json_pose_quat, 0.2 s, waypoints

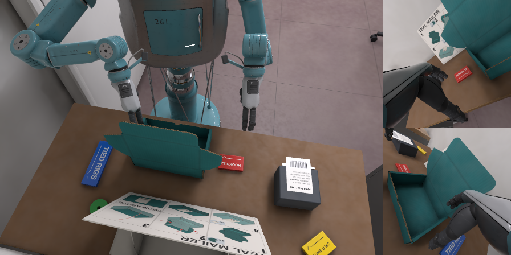R 448 -133 167, 0 0 -100, 98 22 0, 94, tips 15 -8 124, 21 101 125, 4 102 125. L 443 216 140, -1 0 -100, -100 4 1, 95, tips 15 9 124, 21 -101 125, 4 -102 125. Base. Camera 941 33 878, -53 1 -85, 5 100 -3
{"right": {"position": [0.448, -0.133, 0.167], "rotation": [0.001, 0.624, 0.781, -0.002], "gripper": 0.094, "thumb": [0.015, -0.008, 0.124], "index": [0.021, 0.101, 0.125], "middle": [0.004, 0.102, 0.125]}, "left": {"position": [0.443, 0.216, 0.140], "rotation": [0.002, 0.692, -0.722, -0.003], "gripper": 0.095, "thumb": [0.015, 0.009, 0.124], "index": [0.021, -0.101, 0.125], "middle": [0.004, -0.102, 0.125]}, "base": [0.000, 0.000, 0.000]}

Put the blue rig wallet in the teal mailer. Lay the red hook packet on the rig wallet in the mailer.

{"right": {"position": [0.437, -0.152, 0.157], "rotation": [0.000, 0.415, 0.910, -0.001], "gripper": 0.087, "thumb": [0.015, -0.001, 0.125], "index": [0.021, 0.097, 0.126], "middle": [0.004, 0.100, 0.125]}, "left": {"position": [0.521, 0.181, 0.090], "rotation": [0.002, 0.673, -0.740, 0.002], "gripper": 0.088, "thumb": [0.015, 0.002, 0.125], "index": [0.021, -0.099, 0.125], "middle": [0.004, -0.100, 0.125]}}
